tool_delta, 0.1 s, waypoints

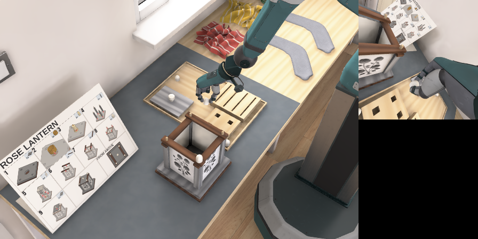R 90 1025 936, 0 100 0, -99 0 17, 7, tips 15 31 124, 15 62 126, 7 45 62. Base. Camera 1197, -1 77 64, 100 1 0

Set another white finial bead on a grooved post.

R585465460501500490493t501511497i501489497m500500500 B500500500
